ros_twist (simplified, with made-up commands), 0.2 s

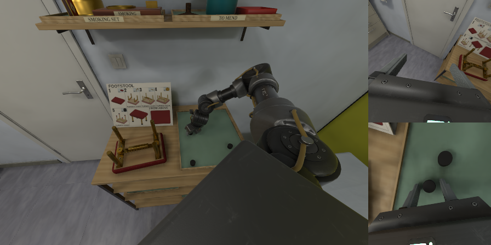R 478 -432 846, 34 -4 -94, -13 -99 0, 50. L 473 393 1266, 79 -17 -59, -27 -96 -9, 110. Base. Head -41 46. Camera 111 -53 1487, 52 -45 -72, -66 -76 0

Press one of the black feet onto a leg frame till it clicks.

right_twist: {linear: {x: -0.002, y: -0.002, z: -0.002}, angular: {x: 0.00, y: 0.00, z: 0.00}}
right_gripper: {position: 0.050}
left_twist: {linear: {x: 0.000, y: 0.000, z: 0.000}, angular: {x: 0.00, y: 0.00, z: 0.00}}
left_gripper: {position: 0.110}
cmd_vel: {linear: {x: 0.000, y: 0.000}, angular: {z: 0.00}}
head: {pan: 0.00, tilt: 0.00}
